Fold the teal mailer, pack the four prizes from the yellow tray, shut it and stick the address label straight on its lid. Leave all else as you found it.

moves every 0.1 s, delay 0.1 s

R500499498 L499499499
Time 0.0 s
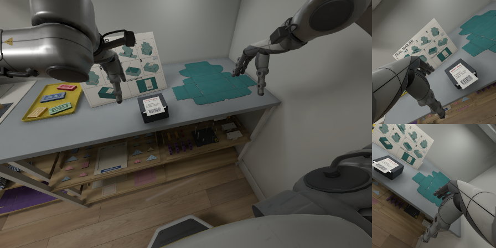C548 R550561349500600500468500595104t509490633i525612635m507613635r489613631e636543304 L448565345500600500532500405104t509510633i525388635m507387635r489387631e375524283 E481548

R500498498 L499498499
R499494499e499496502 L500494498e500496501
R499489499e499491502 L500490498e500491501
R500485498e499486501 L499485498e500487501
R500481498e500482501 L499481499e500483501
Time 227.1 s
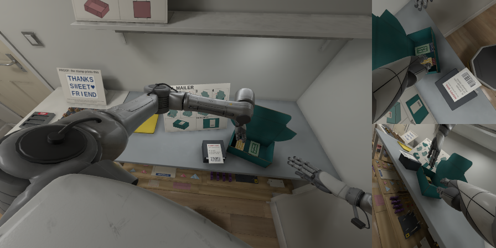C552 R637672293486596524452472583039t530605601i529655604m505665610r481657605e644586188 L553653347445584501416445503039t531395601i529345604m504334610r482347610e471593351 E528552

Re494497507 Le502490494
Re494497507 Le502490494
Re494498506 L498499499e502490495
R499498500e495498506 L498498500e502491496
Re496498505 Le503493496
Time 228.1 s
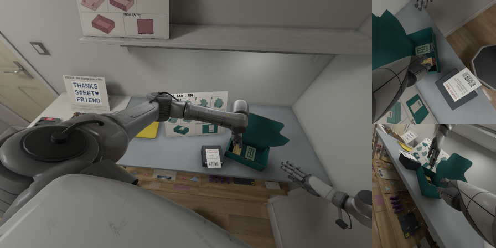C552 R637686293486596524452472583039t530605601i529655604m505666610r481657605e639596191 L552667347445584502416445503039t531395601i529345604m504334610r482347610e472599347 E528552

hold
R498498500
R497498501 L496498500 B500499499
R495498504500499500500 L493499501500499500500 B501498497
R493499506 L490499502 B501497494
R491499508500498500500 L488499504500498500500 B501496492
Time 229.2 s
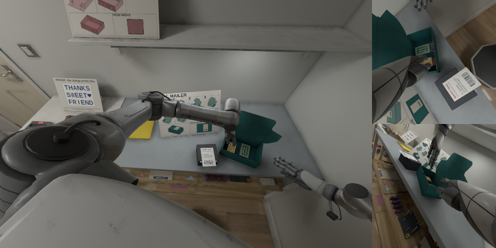C552 R629686301484596523448472581039t530605601i529655604m505666610r481657605e640598197 L542667350446584499416446498039t531395601i529345604m504334610r482347610e461599349 E528552

R477498518501496499500e500503520 L470499506500496500500 B504491481
R475498519500496500500e499504522 L469499506500496500500 B504490480
R474499520500496500500e498505523 L467500507500496501500 B504489479
R472499521500495500500 L466500507500496501500 B504488478
R471498520500495500500 L464499505500495500500 B505488477
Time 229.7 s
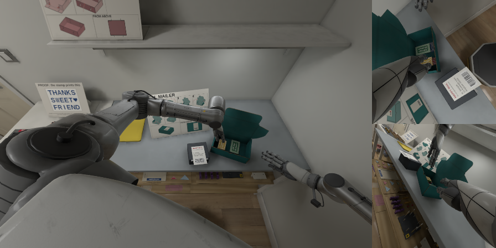C552 R617686311483596522442472576040t530605601i529655604m505666610r481657605e640600207 L526667353446584495416446492039t531395601i529345604m504334610r482347610e445598349 E528552

R470498520500495500500 L463499505500495500500 B505488476
R469498520501495500500 L463499505499495500500 B505488476
R468498520501495500500e495505526 L463499505499495501500 B505488476
R468498519500496500500 L462499503500495501500 B505488476
R469499518500496500500 L462500503500495500500 B504487476
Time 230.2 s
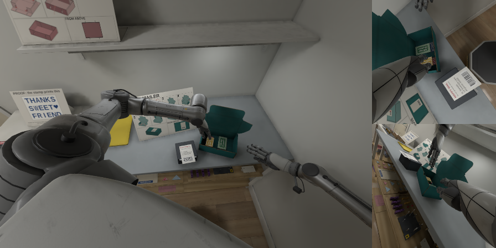C552 R601685322481596521435472571040t530605601i529655604m505666610r481657605e638602220 L507666356447584490418446484039t531395601i529345604m504334610r482347610e427595347 E528552

R469499517500495500500 L464500502500495500500 B504487477
R470498516501495500500 L465499501500496501500 B505488477
R471499514501496500500 L466499500500496501500 B505489478
R472499514500496500500 L468500501500496500500e476488493 B504490479
R473499513500496499500 L470500500500496500500 B503490480
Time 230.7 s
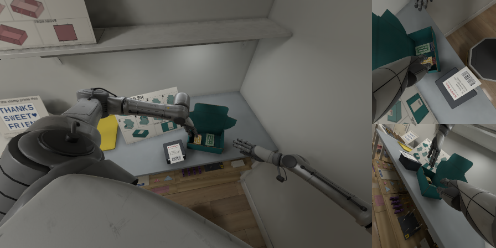C552 R584686332479596519430471565040t530605601i529655604m505666610r481657605e633605231 L488666357448584486419446477039t531395601i529345604m504334610r482347610e410590343 E528552

R474498511500496499500 L471499499500496500500 B503491482
R477498509501497500500e492502519 L474499497499496500500 B504491484
R479499508500497500500e492502517 L478499498499497500500 B503492485
R482499508500497500500e491503514 L481499499500497501500 B503493486
R485499505e492503511 L483499498 B502495489
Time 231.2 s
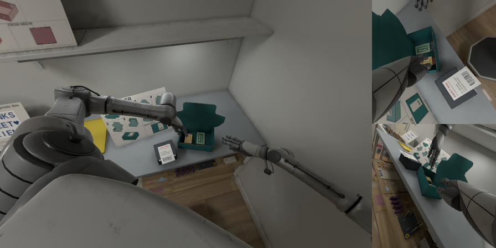C552 R573685337478596518426472561040t530605601i529655604m505666610r481657605e629606240 L476666357449584482420446473039t531395601i529345604m504334610r482347610e399586338 E528552

R488498504501499500500 L486499498500498500500 B502496491
R490499502501499500500 L489499498 B501496493
R493499501500499500500 L493499498 B501497495
R496499500 L497499499
L499499499
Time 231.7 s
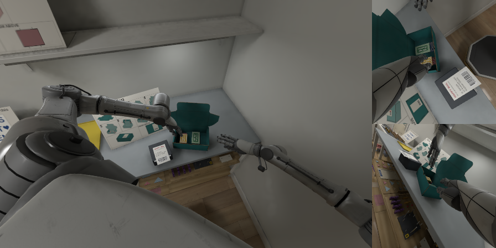C552 R567686340478596517424472559040t530605601i529655604m505666610r481657605e626607244 L469666357449584481421446471039t531395601i529345604m504334610r482347610e394583336 E528552

hold
hold
hold
hold
R510495512501504501500 L509519502500501500500
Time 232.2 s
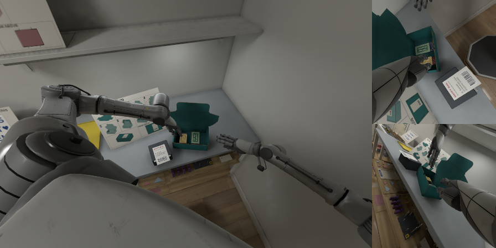C552 R567686340478596517424472559040t530605601i529655604m505666610r481657605e627607244 L469667357449584481421445471039t531395601i529345604m504334610r482347610e394582336 E528552

R519490526503507503500 L516538506
R522489533503509504500 L515543505
R521490531503508503500 L509535503501501500500
R512493518502505501500 L502525500
R504496504 L497517498
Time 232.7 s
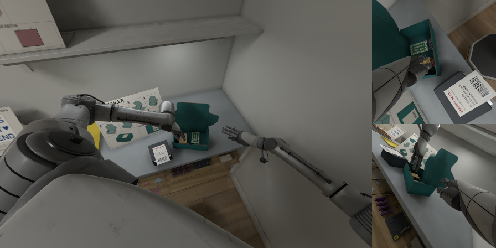C553 R576681354475594523433466566040t530605601i529655604m505666610r481657605e623608248 L474684359448583481421445472039t531395601i529345604m504334610r482347610e403595335 E528552

R500498498501501500500 L495513497
R500498498 L495512496
L496511498m501501502
Lm501502503
Lm501504505
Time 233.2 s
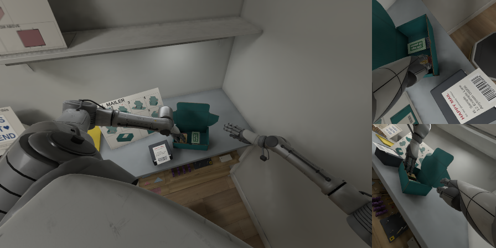C552 R577681355476594525434465567040t530605601i529655604m505666610r481657605e624608250 L473689360452586484419449470041t531395601i529345604m504332607r482347610e401597334 E528552

hold
hold
Lm500504504
R500499500 Lm500504505
R500500501 Lm500505505
R500500501 Lm500505506
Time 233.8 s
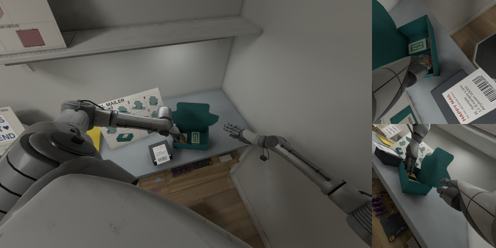C552 R577681355476594524434465567040t530605601i529655604m505666610r481657605e623608249 L473689360453587484418451470040t531395601i529345604m505333608r482347610e400597333 E528552

hold
Lm500505506
Lm500506506
R501499511 L498506497
R503499532 L497508498m500506507
R499499544 L496510498m500506507
